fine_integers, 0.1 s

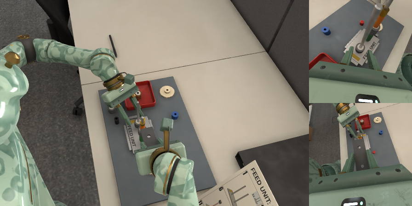R 473 -97 197, 23 67 -71, 95 -33 0, 35. L 525 76 61, 9 -71 -70, -99 -11 -1, 41. Camera 264 -371 866, 35 46 -81, 82 -57 3
47309,-9711,19728,-20758,-14809,-8634,3490,52493,7559,6134,18644,-16674,7953,4127

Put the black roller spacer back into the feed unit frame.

47294,-9711,19738,-20765,-14819,-8635,0,50332,11409,6874,18644,-16667,7933,2928
